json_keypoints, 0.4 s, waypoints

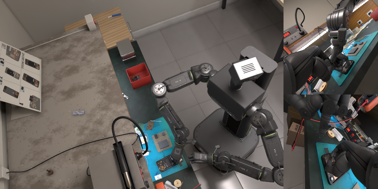R 514 27 8, 6 3 -100, 88 47 7, 4, tips 14 28 90, 15 52 91, 5 36 62, -8 34 55, -18 33 50. L 466 80 82, 43 -45 -79, -54 57 -62, 0, tips 18 -37 68, 15 -38 104, 5 -37 63, -8 -34 56, -19 -32 50. Base. Camera 789 431 1657, -20 -48 -85, -78 61 -16
{"right": {"points": [506.4, 23.0, 127.6, 503.6, 21.1, 7.0, 524.7, 32.5, 8.7], "thumb": [14.5, 27.5, 89.8], "index": [14.9, 51.9, 91.4], "middle": [5.4, 36.4, 62.5], "ring": [-8.1, 33.9, 55.2], "little": [-17.8, 32.9, 50.0]}, "left": {"points": [415.1, 134.1, 176.6, 460.8, 86.0, 76.0, 471.6, 74.7, 88.4], "thumb": [17.7, -36.8, 67.7], "index": [14.7, -38.5, 104.0], "middle": [5.0, -36.9, 62.6], "ring": [-8.2, -33.5, 55.6], "little": [-18.6, -32.3, 50.4]}, "base": [0.0, 0.0, 0.000]}

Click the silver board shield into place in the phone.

{"right": {"points": [506.6, 22.4, 110.2, 502.8, 20.0, -10.4, 525.1, 31.9, -8.7], "thumb": [14.9, 27.4, 90.1], "index": [15.1, 51.6, 91.4], "middle": [5.4, 36.4, 61.9], "ring": [-8.2, 33.2, 55.3], "little": [-18.3, 32.9, 50.1]}, "left": {"points": [415.8, 134.2, 176.1, 461.3, 86.1, 75.5, 472.2, 74.7, 87.9], "thumb": [18.1, -37.1, 67.6], "index": [14.7, -38.4, 104.3], "little": [-18.6, -32.3, 50.3]}, "base": [0.0, 0.1, 0.000]}
